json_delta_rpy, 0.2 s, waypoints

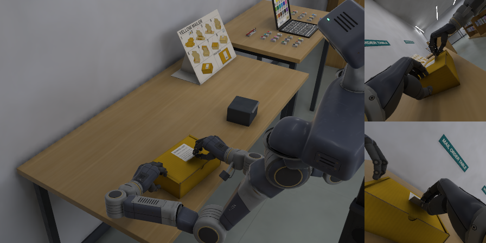R 497 27 104, 72 0 -70, 70 0 72, 0, tips 15 40 124, 20 52 125, 4 52 125, -12 50 121, -27 50 109. L 526 195 71, 13 -67 -73, -13 72 -68, 31, tips 15 -24 124, 21 -70 125, 4 -70 125, -13 -71 122, -27 -73 109. Base. Camera -209 944 1040, 53 -63 -57, -76 -65 1

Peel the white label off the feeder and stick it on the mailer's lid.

{"right": {"position": {"x": 4.4, "y": -0.4, "z": 3.4}, "grip": 0.01, "thumb": {"thumb_x": 0.0, "thumb_y": -2.0, "thumb_z": 0.0}, "index": {"index_x": 0.0, "index_y": 3.0, "index_z": 0.0}, "middle": {"middle_x": 0.0, "middle_y": 3.0, "middle_z": 0.0}, "ring": {"ring_x": 0.0, "ring_y": 3.0, "ring_z": 0.0}, "little": {"little_x": 0.0, "little_y": 3.0, "little_z": 0.0}}, "left": {"position": {"x": -0.5, "y": -0.4, "z": -5.0}, "rotation": {"roll": 0.6, "pitch": 0.5, "yaw": -0.2}, "grip": 0.17, "thumb": {"thumb_x": 0.1, "thumb_y": 0.2, "thumb_z": 0.0}, "index": {"index_x": -0.8, "index_y": 8.9, "index_z": -2.8}, "middle": {"middle_x": 0.0, "middle_y": -0.1, "middle_z": -0.3}, "ring": {"ring_x": 0.0, "ring_y": 0.2, "ring_z": 0.0}, "little": {"little_x": 0.1, "little_y": 0.4, "little_z": 0.1}}, "base": {"forward": -0.3, "left": 0.2, "turn_left": 0.0}}
